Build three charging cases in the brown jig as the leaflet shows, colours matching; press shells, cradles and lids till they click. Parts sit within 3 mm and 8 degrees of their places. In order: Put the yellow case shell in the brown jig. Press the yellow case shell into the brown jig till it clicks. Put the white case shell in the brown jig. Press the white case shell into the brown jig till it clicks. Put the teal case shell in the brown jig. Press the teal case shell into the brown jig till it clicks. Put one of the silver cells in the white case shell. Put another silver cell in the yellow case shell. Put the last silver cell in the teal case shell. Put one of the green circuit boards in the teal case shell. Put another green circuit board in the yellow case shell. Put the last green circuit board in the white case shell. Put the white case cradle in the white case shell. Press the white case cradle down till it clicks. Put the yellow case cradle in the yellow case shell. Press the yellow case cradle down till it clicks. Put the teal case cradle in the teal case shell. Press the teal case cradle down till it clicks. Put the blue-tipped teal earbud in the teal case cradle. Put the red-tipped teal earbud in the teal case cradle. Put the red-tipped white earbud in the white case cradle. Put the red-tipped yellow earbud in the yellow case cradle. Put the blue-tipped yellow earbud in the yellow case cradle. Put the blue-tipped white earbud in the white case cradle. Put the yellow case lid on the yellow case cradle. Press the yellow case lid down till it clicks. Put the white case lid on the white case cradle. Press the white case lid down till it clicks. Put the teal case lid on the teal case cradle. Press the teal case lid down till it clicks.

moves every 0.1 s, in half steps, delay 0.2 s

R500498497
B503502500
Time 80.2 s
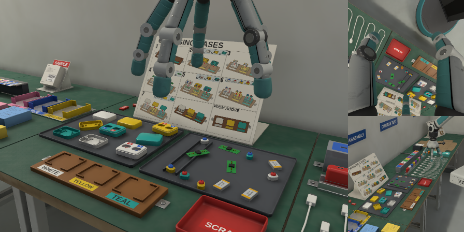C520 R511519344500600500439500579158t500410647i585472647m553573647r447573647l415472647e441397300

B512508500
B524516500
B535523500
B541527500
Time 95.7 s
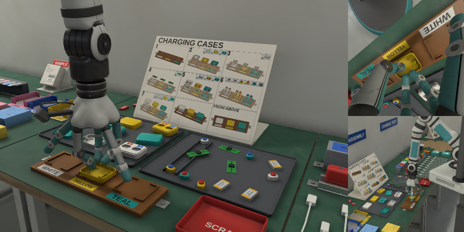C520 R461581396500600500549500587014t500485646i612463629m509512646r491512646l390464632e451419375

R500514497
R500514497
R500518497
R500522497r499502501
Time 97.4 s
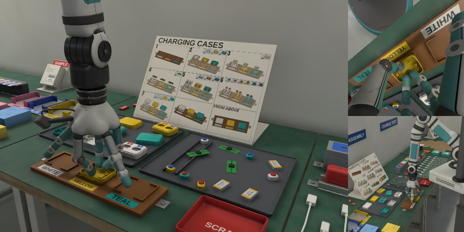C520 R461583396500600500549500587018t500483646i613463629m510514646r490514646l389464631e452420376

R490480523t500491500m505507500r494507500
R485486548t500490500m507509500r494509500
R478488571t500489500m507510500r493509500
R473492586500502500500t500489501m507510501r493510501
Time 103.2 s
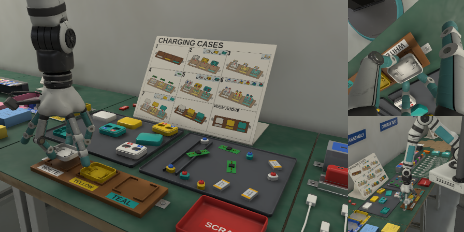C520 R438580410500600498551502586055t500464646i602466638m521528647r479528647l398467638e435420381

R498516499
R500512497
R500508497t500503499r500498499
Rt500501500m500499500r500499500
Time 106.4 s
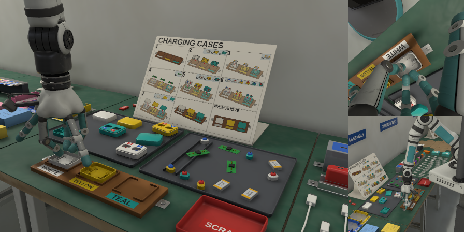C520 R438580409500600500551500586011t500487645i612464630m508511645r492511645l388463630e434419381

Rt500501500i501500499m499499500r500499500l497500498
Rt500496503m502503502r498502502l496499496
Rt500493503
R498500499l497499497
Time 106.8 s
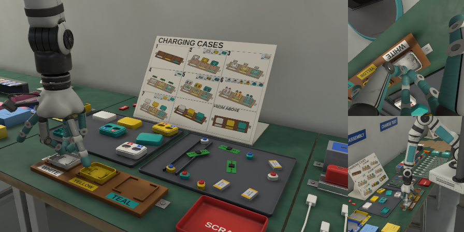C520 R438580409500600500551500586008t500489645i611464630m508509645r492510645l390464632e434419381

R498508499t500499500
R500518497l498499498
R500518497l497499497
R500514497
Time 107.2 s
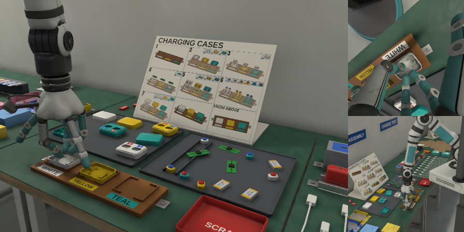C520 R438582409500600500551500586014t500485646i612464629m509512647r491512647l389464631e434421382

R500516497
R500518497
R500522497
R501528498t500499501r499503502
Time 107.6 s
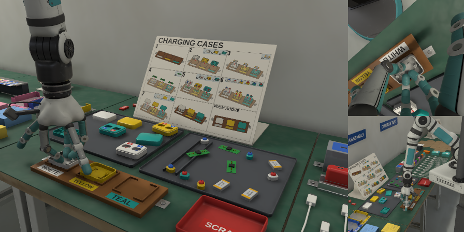C520 R438585409500600500551500586010t500486646i612464629m507510645r492510645l389464631e435423384

R503528500m502503502r498503502
R502522501t500495502m504506502r496506502
R502506501m505506503r496506503
R502488501t500494503m505507503r495507503
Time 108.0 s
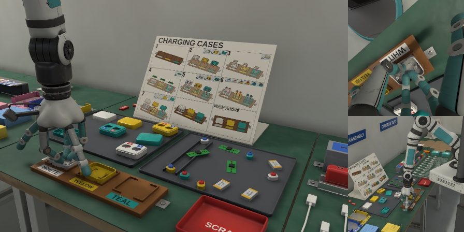C520 R438585409500600500551500586009t500487645i612464629m507510645r493510645l389464631e435424385

R501484498t500494504m505507504r495507504
R501490496t500497502m504506503r496506503
Rt500500499m501501501r501500500
Rt500500499m499500500r501499499
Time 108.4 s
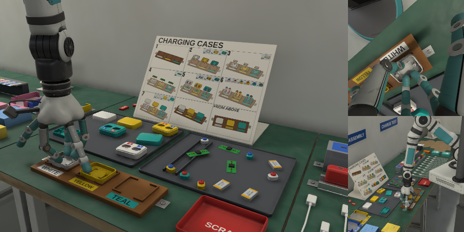C520 R438583409500600500551500586022t500482648i612464629m512516648r488516648l389464631e435422383

R501496498
R500484500t500501500m499499499r501498499
R499474502t500499500m500501499r499500500
R495474509t500495500m502503499r497503500
R492480522t500491500m505506500r495507500
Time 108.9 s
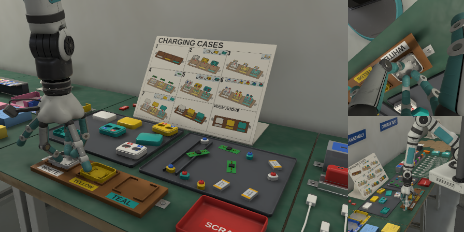C520 R438581410500600500551500586020t500482647i612464629m511515647r490515647l389464631e434420381

R485484548t500490500m506508500r494509500
R477488573t500489500m507509500r493510500
R472492587t500489500m507510500r493510500
R470496593t500489500m507510500r493510500
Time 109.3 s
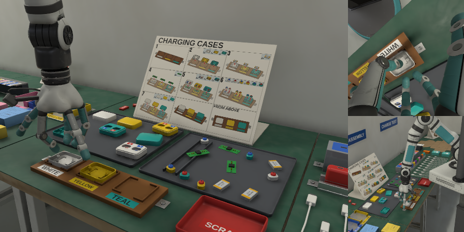C520 R436577417500600500551500586038t500473647i612464629m515521647r484521647l389464631e431420381

R469498597t500492500m506508500
R470500596
R472504590
R476508580
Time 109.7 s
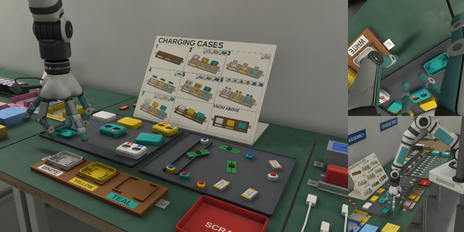C520 R429577438500600500551500586063t500460647i612464629m523532647r477532647l389464631e427427388

R481512558
R488514535
R494508513
hold
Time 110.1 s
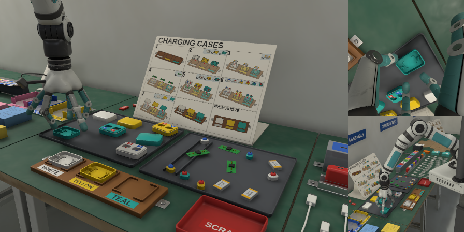C520 R424579454500600500551500586066t500459647i612464629m524534647r476533647l389464631e425435393

hold
R500498497
hold
hold
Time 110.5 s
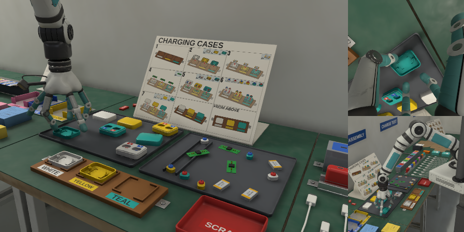C520 R424580455500600500551500586066t500459647i612464629m524534647r476533647l389464631e425436393

hold
R500508497
R498518496500502500500
R498522496
R500522497
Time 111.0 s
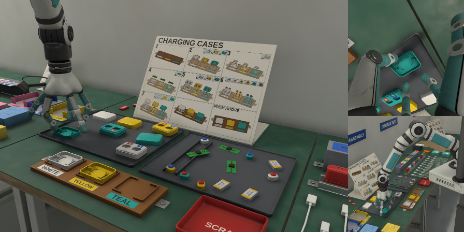C520 R424582455500600500551500586066t500459647i612464629m524534647r476533647l389464631e425437394

R500516497
R500510497
hold
hold
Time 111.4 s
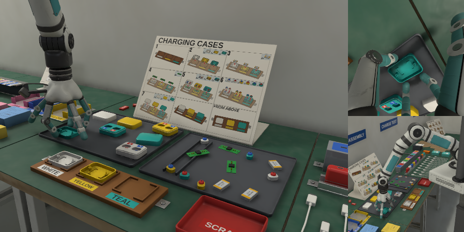C520 R424586455500600500552500586066t500459647i612464629m524534647r476533647l389464631e425440396

Rt500502500i501500500m499499500r501498500
Rt500505500m497496500r503496500
Rt500505500r503496500
Rt500505500m497496500r503496500
Rm497496500r501498500
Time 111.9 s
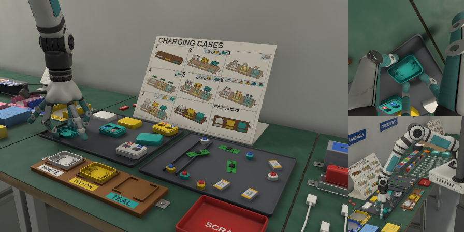C520 R424587455500600500552500586060t500463647i613463629m523532647r478530647l389464631e425440396

Rt500500499m499499500r500500499
Rt500504498i499500501m499498499r502497498l500500499
Ri497501503l502501502
Ri496501504r502497499l503501502
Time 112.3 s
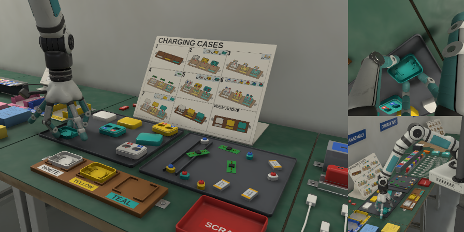C520 R424587455500600500552500586057t500464646i613464629m521530647r479529646l389464631e425440396

Ri496501504l502500501
Rl501500501
Ri497501502
hold
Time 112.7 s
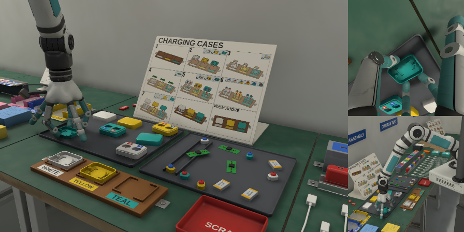C520 R424587455500600500552500586056t500464646i608465634m521530647r479529646l395466636e425440396

hold
R500488497
R501476496
R508466488
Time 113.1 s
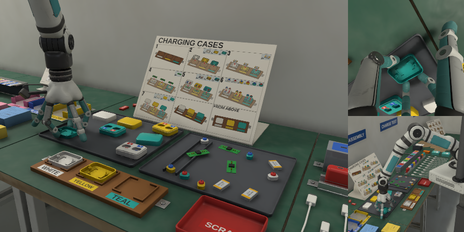C520 R424586455500600500552500586056t500464646i602467638m521530647r479529646l393465635e425440395

R517462475
R535466456
R551474438
R560482425
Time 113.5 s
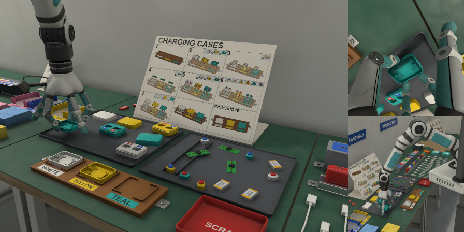C520 R428579450500600500552500586056t500464646i602467638m521530647r479529646l393465635e427432391

R564490420
R565496419
R566498417
R566498417500498500500
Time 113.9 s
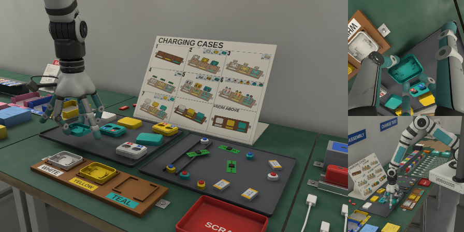C520 R441577434500600500552500586056t500464646i602467638m521530647r479529646l393465635e435424385

R566498417m499497499r501497500l501500500
R566498417
R565498416
R565498419l504502503
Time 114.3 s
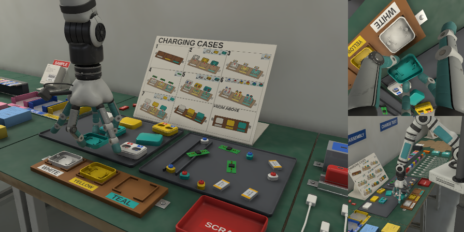C520 R456577416499600501551500586056t500464646i602467638m521529646r479529647l395465635e445420379

R565498419500500500500
R566498417
R565500419
R561504423
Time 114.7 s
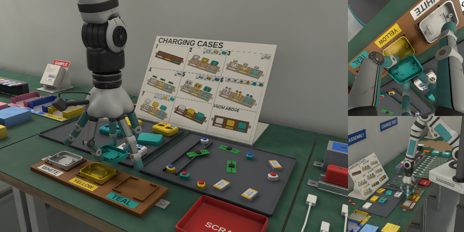C520 R470577399499600501551500586056t500464646i602467638m521529646r479529647l398467638e456417371

R555506431
R539508449
R525510468
R512506484
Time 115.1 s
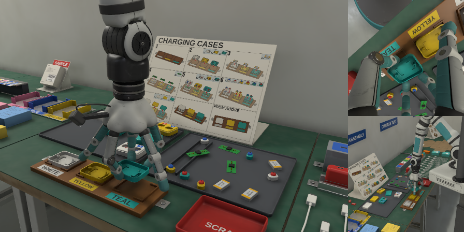C520 R482578385499600501551500586056t500464646i602467638m521529646r479529647l398467638e466417364

R502502494500500500500
hold
hold
R500504497498500499500
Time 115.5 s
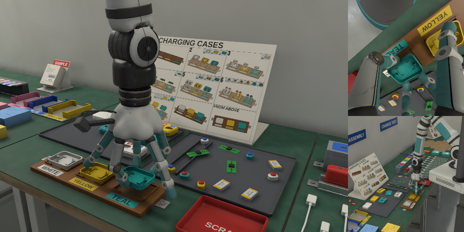C520 R483579383499600501551500586056t500464646i602467638m521529646r479529647l398467638e468418364

R500512497
R500518497
R500518497
R500512497
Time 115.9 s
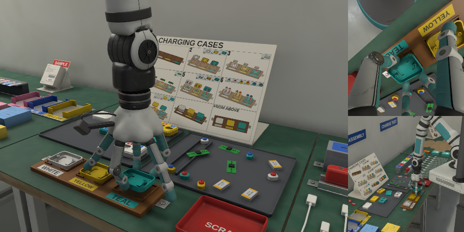C520 R483582383499600500551500586056t500464646i602467638m521529646r479529647l398467638e469420366

R500506497t500503499i504499497m499498499r500497499
Rt500501500i501500499m500499500r500499500
Rt500499500i500499500m500501500r500501500
Ri500499500m501501500
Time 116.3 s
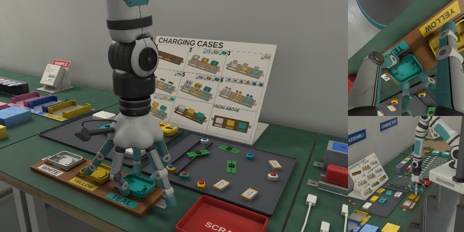C520 R483584383500600500551500586056t500464646i602467638m521529646r479529647l398467638e470422367

Rt500499500i501500499m501501500r499501500
Rt500499500i501500499m501501500r499502500
Rt500498500m501501500r498502500
Ri503499498r498502500l497499498
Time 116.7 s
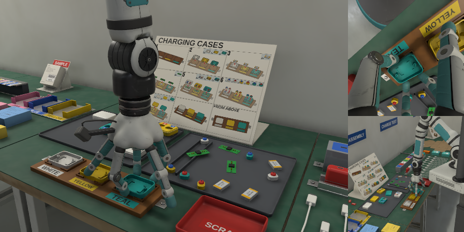C520 R483584383500600500551500586059t500462647i601467639m522531646r478530647l398467638e470422367

Ri507498494l493498495
Ri508497493l492497493
Ri505499496l493497494
Ri507498493l495498496
Rm500501500l497499497
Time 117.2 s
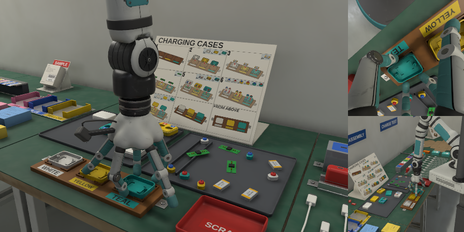C520 R483584383500600500551500586062t500461647i606465635m523531646r477532647l392465633e470422367

R498496499i504499496l499500499
R498484499i502499498l499500499
R500474497t500502500i504498496m499499500r501498500
R498478496t500505500m497496500r503496500
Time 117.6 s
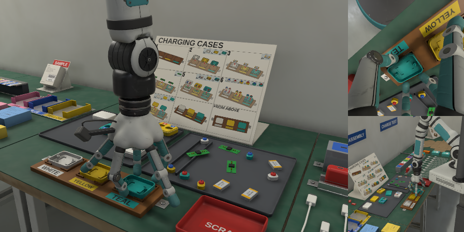C520 R483583383499600500551500586063t500461647i609465633m523532646r477532647l390464632e469421366

R497488495t500508500m495493500r505493500
Rt500510500m494491500r506491500
Rt500511500m494490500r507491500
R500498497t500511500m493490500r507490500
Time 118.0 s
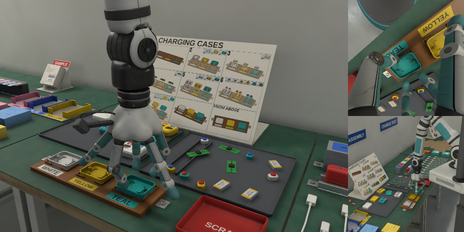C520 R483580382499600500551500586051t500467647i610464632m519527647r480527647l389464631e468418364

Rt500511500m493490500r507490500
Rt500505498i502500498m497497498r503496498
Rt500519490i501500500m490486491r511486491l501500500
Rt500502500i503499497m498498500r502498500l498499498
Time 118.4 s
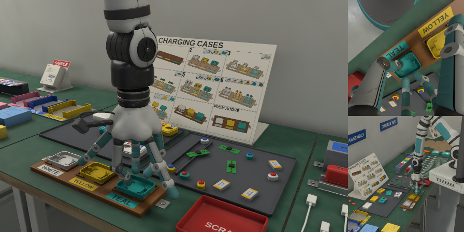C520 R483580382499600500551500586024t500481647i610464632m512516647r488516647l389464631e468418364

Rt500499503i503499497r500500502
Rt500494504m502503503
Rt500514492i497501502m493490493r508490493l499500499
Rt500500501i501500500m500500501r500500501l498500498
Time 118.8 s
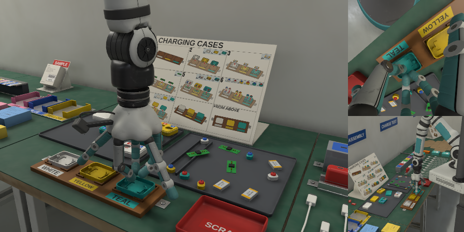C520 R483580382499600500551500586014t500486646i612463630m509513646r491512646l389464631e468418364

Rt500503498i500500501m498497498r502497498l499500499
Rt500509494i497501503m493492494r507492494l501500501
R500500497t500495503i501500499m501503502r499503502l496499496
R500508497l496499496
